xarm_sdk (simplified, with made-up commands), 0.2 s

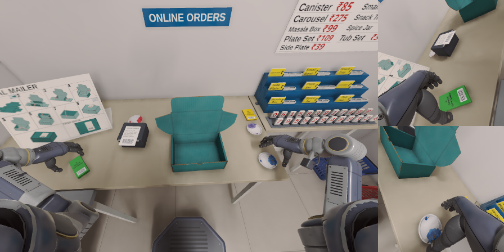R 404 -372 920, 1 1 -100, 83 56 1, 96, tips 15 -11 123, 21 105 125, 4 105 125, -13 106 121, -28 103 103. L 373 510 920, 7 8 -99, -84 55 -2, 75, tips 14 -2 124, 21 -92 125, 4 -91 125, -13 -92 122, -28 -94 108. Base. Head 0 50. Camera 109 0 1471, 64 0 -77, 0 -100 0
right.set_servo_cartesian([403.7, -372.3, 920.1, 179.2, -0.2, 124.0])
right.set_gripper_position(850)
right.move_thumb(14.9, -11.2, 123.3)
right.move_index(21.1, 104.9, 124.5)
right.move_middle(4.3, 104.9, 125.5)
right.move_ring(-12.5, 105.6, 121.5)
right.move_little(-28.3, 103.5, 102.8)
left.set_servo_cartesian([373.0, 509.9, 919.7, -179.1, 5.7, -123.0])
left.set_gripper_position(663)
left.move_thumb(14.5, -1.8, 124.2)
left.move_index(21.3, -91.9, 125.1)
left.move_middle(3.9, -91.5, 125.1)
left.move_ring(-12.7, -91.7, 122.1)
left.move_little(-27.6, -93.9, 107.5)
base.move(0.0, 0.0, 0.0)
head.move(-0.1, 50.1)

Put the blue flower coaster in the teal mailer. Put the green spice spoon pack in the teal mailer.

right.set_servo_cartesian([401.6, -374.3, 894.7, 179.2, -0.2, 124.0])
right.move_thumb(14.6, -11.7, 123.4)
right.move_index(21.0, 104.9, 124.7)
right.move_middle(4.4, 105.1, 125.4)
right.move_ring(-12.5, 105.8, 121.4)
right.move_little(-28.3, 103.6, 102.7)
left.set_servo_cartesian([373.9, 510.0, 896.2, -179.1, 5.7, -123.0])
left.set_gripper_position(661)
left.move_thumb(14.6, -1.9, 124.2)
left.move_index(21.3, -92.1, 125.1)
left.move_middle(3.9, -91.7, 125.1)
left.move_ring(-12.7, -91.9, 122.1)
left.move_little(-27.5, -93.5, 107.1)
base.move(0.1, 0.1, 0.0)
